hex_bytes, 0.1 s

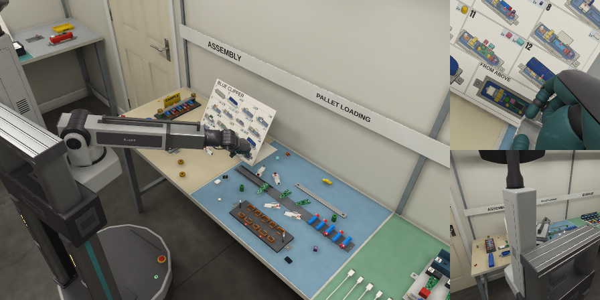R 52 1169 1352, -12 98 18, 75 -3 66, 6, tips 18 29 104, 18 66 105, 7 33 76, -8 29 68, -17 31 61. Base. Camera 2065, -1 65 76, 100 1 0

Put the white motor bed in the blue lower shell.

7F9801801800800800FFF800800800800800800800800800800800800800800800851993800
